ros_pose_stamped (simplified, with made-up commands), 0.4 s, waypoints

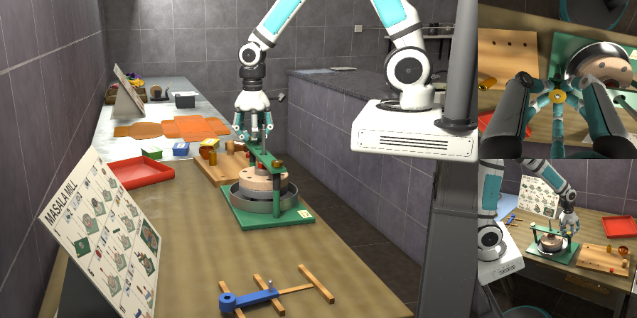R 484 39 1023, 0 0 -100, 15 99 0, 26, tips 0 -22 142, 20 -6 143, 13 16 142, -11 17 142, -19 -7 142. Base. Camera 12 1288 1375, 37 -88 -30, -93 -38 -1
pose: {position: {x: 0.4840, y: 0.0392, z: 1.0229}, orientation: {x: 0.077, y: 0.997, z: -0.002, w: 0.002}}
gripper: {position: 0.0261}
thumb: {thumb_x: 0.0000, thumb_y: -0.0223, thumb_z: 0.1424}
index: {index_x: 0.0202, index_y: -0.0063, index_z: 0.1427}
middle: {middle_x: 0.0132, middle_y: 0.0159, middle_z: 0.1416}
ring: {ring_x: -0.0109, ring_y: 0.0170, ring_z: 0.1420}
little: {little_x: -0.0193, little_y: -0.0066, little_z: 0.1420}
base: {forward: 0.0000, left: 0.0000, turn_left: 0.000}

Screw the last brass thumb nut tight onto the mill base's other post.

pose: {position: {x: 0.4856, y: 0.0385, z: 1.0220}, orientation: {x: 0.481, y: 0.877, z: -0.001, w: 0.001}}
gripper: {position: 0.0111}
thumb: {thumb_x: 0.0000, thumb_y: -0.0206, thumb_z: 0.1420}
index: {index_x: 0.0126, index_y: -0.0040, index_z: 0.1398}
middle: {middle_x: 0.0091, middle_y: 0.0126, middle_z: 0.1396}
ring: {ring_x: -0.0084, ring_y: 0.0112, ring_z: 0.1396}
little: {little_x: -0.0136, little_y: -0.0044, little_z: 0.1396}
base: {forward: 0.0001, left: -0.0001, turn_left: -0.001}
